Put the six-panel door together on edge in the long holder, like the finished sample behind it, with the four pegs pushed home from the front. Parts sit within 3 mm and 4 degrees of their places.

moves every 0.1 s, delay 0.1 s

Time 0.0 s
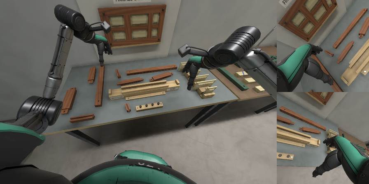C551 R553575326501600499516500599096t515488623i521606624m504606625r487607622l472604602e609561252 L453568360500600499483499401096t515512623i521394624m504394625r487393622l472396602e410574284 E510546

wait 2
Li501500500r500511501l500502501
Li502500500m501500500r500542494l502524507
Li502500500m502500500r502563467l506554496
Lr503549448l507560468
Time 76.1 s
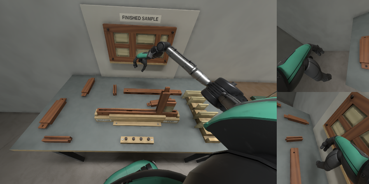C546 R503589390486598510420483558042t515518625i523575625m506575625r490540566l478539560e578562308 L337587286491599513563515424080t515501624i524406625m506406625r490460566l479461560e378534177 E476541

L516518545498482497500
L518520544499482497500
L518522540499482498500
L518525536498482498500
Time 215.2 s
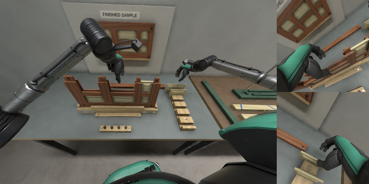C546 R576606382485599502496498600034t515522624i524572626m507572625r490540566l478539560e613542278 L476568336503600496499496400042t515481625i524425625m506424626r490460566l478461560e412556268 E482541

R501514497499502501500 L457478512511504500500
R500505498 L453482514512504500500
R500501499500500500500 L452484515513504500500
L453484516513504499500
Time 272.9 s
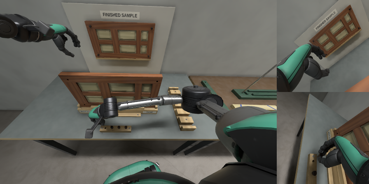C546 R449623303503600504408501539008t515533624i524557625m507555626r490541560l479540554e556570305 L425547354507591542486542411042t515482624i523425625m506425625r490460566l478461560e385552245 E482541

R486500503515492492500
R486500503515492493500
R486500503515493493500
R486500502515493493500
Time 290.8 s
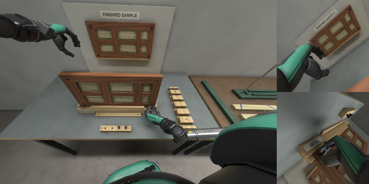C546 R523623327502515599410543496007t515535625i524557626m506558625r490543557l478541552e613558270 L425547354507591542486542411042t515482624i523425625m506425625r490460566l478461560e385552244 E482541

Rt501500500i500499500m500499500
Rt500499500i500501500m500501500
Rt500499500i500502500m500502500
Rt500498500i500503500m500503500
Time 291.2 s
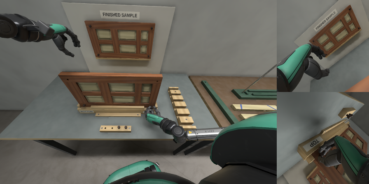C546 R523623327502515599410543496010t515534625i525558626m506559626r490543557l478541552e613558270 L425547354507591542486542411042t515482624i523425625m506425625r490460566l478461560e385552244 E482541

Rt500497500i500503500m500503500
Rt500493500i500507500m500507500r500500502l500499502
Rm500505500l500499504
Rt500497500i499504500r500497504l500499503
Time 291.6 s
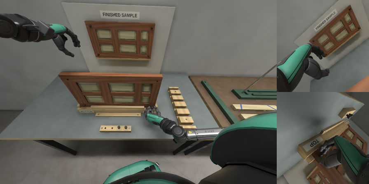C546 R523623327502515599410543496018t515530625i525562626m506563626r490543558l478540553e613558270 L425547354507591542486542411042t515482624i523425625m506425625r490460566l478461560e385552244 E482541

Rr500499503
Rl501500502
Rr500500502
Rr500500502
Rr500500502l500500502
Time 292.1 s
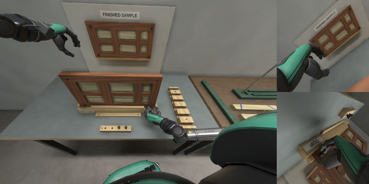C546 R523623327502515599410543496024t515527625i524566626m506566626r490541562l479540557e613558270 L425547354507591542486542411042t515482624i523425625m506425625r490460566l478461560e385552244 E482541

R500500498r500500502
R500500493
R501498488r500499501l501500501
R503496486r500499501
R505494490
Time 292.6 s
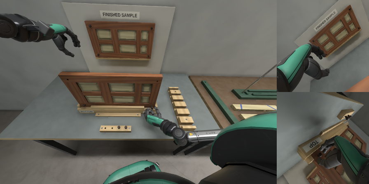C546 R523622324502515599410543495024t515527625i524566626m506566626r490541565l479539559e614558269 L425547354507591542486542411042t515482624i523425625m506425625r490460566l478461560e385552244 E482541

R507491497
R506492504
R503495508
R501498509
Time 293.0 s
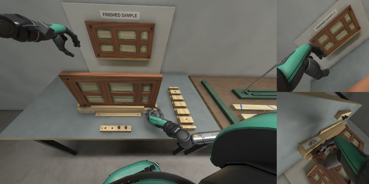C546 R526619322502515599410543495024t515527625i524566626m506566626r490540566l479539559e616554269 L425547354507591542486543411042t515482624i523425625m506425625r490460566l478461560e385552244 E482541

R500500507
R500500506
R500500506
R500499505
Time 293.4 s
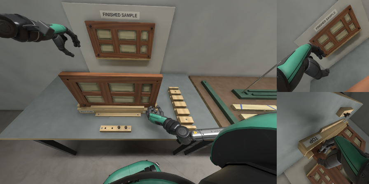C546 R526619325502515599410543495024t515527625i524566626m506566626r490540566l479539559e615553269 L425547354507591542486542411042t515482624i523425625m506425625r490460566l478461560e385552244 E482541

hold
R500500499
R500500497
R500500494
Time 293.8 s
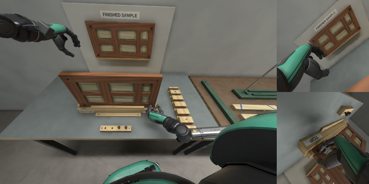C546 R526619326502515599410543496024t515527625i524566626m506566626r490540566l479539559e615553270 L425547354507591542486542411042t515482624i523425625m506425625r490460566l478461560e385552244 E482541

R500500492
R500500493
R500499496
hold
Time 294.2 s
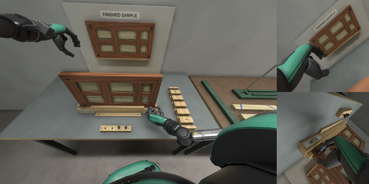C546 R526619324502515599410543496024t515527625i524566626m506566626r490540566l479539559e616553269 L425547354507591542486542411042t515482624i523425625m506425625r490460566l478461560e385552244 E482541

hold
hold
R501501493 L502494498t500505500i500495500m500495500
R505501488499501501500 L505489494498500500500
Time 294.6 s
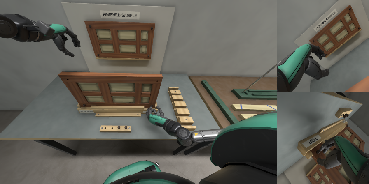C546 R526619323502515599410543496024t515527625i524566626m506566626r490540566l479539559e616553269 L425547354507591542486542411042t515482624i523425625m506425625r490460566l478461560e385552244 E482541

R520501492497505502500 L515490482496499501500
R535502501495509503500 L525497471494499501500
R543503510494513505500 L531507464492498501500
R546503518493515506500 L533515461490498501500
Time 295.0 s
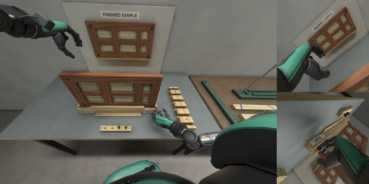C546 R537620321511521597408539502024t515527625i524566626m506566626r490540566l479539559e618547268 L432544345506593536487536408051t515486624i523420625m506420625r490460566l478461560e385550245 E482541

R542501522492516507500 L533520461490498501500
R535498524492516508500 L533522461491498501500
R526494524493516509500 L533523461491499501500e502501502
R518491523493515509500 L532524462490499501500
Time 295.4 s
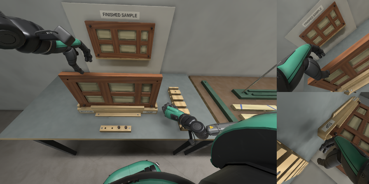C546 R553621329528532590407531517024t515527625i524566626m506566626r490540566l479539559e619535267 L445551330503597525489525404052t515487624i523420625m506420625r490460566l478461560e385551244 E482541

R507488524493515510500 L532526463490498501500
R498486524493514511500 L531528464491498501500
R490483523493514511500 L529532467492498501500
R486481522493514511500 L527537471492498501500
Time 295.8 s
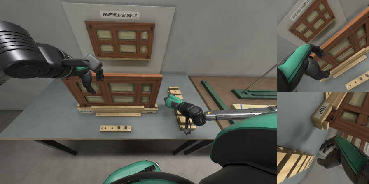C546 R557616341542549577409519538024t515527625i524566626m506566626r490540566l479539559e619533268 L460564311501599511492511401052t515487624i523420625m506420625r490460566l478461560e387554246 E482541

R487481519494513512500 L524542475493498501500
R492483517494513512500 L521546480494497500500
R497484515494514512500 L517550485496497500500e508520496
R501484512494514513500 L514552490497498500500e506519493
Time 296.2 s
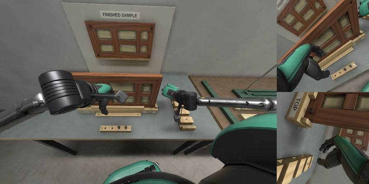C546 R553609349547563562417508555024t515527625i524566626m506566626r490540566l479539559e618538270 L470583301500600502496502400052t515487624i523420625m506420625r490460566l478461560e392562248 E482541

R506485509494513513500 L509553496498498500500e505520490
R510487507495513512500 L506553500499498500500e504520488
R514487506495513512500 L503551502500498500500e503517488
R517487505494513513500 L502545504501498500500e503515490
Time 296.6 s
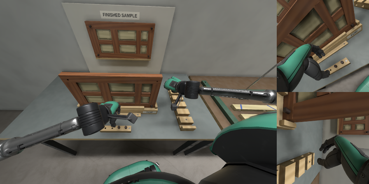C546 R555603352545577546429498570024t515527625i524566626m506566626r490540566l479539559e618536270 L474607299500600499499499400052t515487624i523420625m506420625r490460566l478461560e394570244 E482541

R518487505495513514500 L501533503501498500500e503511493
R517486505495512514500 L500520502
R517485506495512514500e502484490 L500509501
R516485507496512515500e502487489
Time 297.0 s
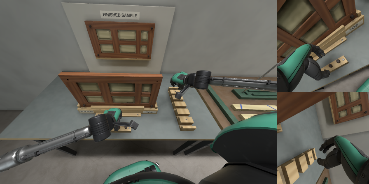C546 R563598354535588532445492583024t515527625i524566626m506566626r490540566l479539559e619527266 L474619300500600500501500400052t515487624i523420625m506420625r490460566l478461560e395575241 E482541

R516485508497511515500
R516485508497510515500
R515482509497510516500
R515483509497511516500
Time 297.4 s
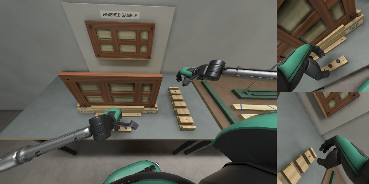C546 R569591357518596523462485591024t515527625i524566626m506566626r490540566l479539559e620521262 L474619300500600500501500400052t515487624i523420625m506420625r490460566l478461560e396575241 E482541

R514485509497510515500
R512486508498508513500
R508489506499506509500
R505493503499504506500
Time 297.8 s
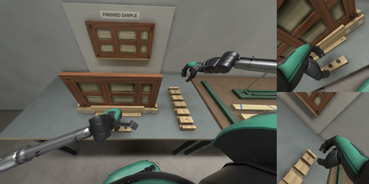C546 R574585360500598518479482596024t515527625i524566626m506566626r490540566l479539559e620517258 L474619300500600500501500400052t515487624i523420625m506420625r490460566l478461560e396575241 E482541

hold
R501499501
hold
hold
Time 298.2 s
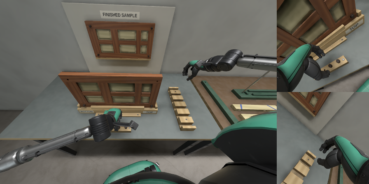C546 R575584361497598517482482597024t515527625i524566626m506566626r490540566l479539559e620516258 L474619300500600500501500400052t515487624i523420625m506420625r490460566l478461560e396575241 E482541

L499507499t500496500i500502500m500503499
L499514499t500494500i500505500m500505499
L499519499m500505500
L499520499499500499500t500496500i500504500m500504500
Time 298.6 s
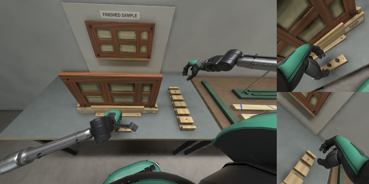C546 R575584361497598517482483597024t515527625i524566626m506566626r490540566l479539559e620516258 L474623300500600500501500400044t515482624i523424625m506424625r490460566l478461560e396576240 E482541

L499519498t500496500i500504500m500504500
L499516499i500504500m500504500
L500509499t500497500i500504500m500504500
Lt500497500i500504500m500504500
